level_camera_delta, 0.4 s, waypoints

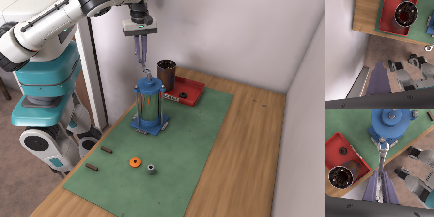R -79 500 900, 0 100 0, -95 0 -31, 12. L -103 435 1140, 0 100 0, -9 0 -100, 0. Base. Camera 737, 2 65 76, 100 -2 0

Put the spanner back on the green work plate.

R493449437500489500488 L500500499500500500500 B500500500
